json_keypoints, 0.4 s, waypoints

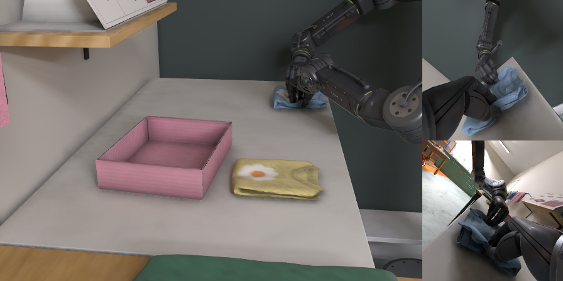R 522 -146 18, -1 42 -91, -2 91 42, 1, tips 13 30 105, 18 44 106, 4 44 106, -11 38 102, -23 40 92. L 498 -38 17, 16 -36 -92, -37 84 -40, 0, tips 13 -32 105, 18 -44 106, 6 -45 106, -11 -40 103, -23 -39 92. Base. Camera 342 1315 429, 28 -89 -37, -95 -30 -1
{"right": {"points": [523.2, -196.9, 126.8, 522.6, -155.8, 13.6, 522.1, -136.7, 22.5], "thumb": [13.0, 29.9, 104.9], "index": [18.3, 43.8, 106.0], "middle": [4.4, 43.5, 106.1], "ring": [-10.9, 37.9, 102.0], "little": [-23.3, 39.9, 91.7]}, "left": {"points": [478.8, 5.0, 127.5, 494.6, -29.9, 13.3, 501.9, -46.7, 21.2], "thumb": [12.9, -31.6, 104.9], "index": [18.3, -43.6, 106.0], "middle": [6.4, -44.8, 105.6], "ring": [-11.2, -39.9, 102.6], "little": [-22.8, -39.4, 91.9]}, "base": [0.0, 0.0, 0.000]}

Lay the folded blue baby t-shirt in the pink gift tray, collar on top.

{"right": {"points": [523.8, -196.5, 130.2, 522.7, -155.2, 17.1, 522.3, -137.1, 25.5], "thumb": [18.3, 69.5, 81.2], "index": [14.6, 19.1, 92.7], "middle": [4.1, 30.3, 99.0], "ring": [-9.4, 33.3, 99.5]}, "left": {"points": [479.6, 4.9, 131.9, 494.8, -29.5, 17.6, 502.2, -46.4, 25.4], "thumb": [18.2, -71.1, 80.1], "index": [14.8, -19.7, 92.7], "middle": [3.9, -32.6, 98.4], "ring": [-10.8, -38.3, 101.9], "little": [-22.9, -39.4, 91.9]}, "base": [0.0, 0.1, 0.000]}
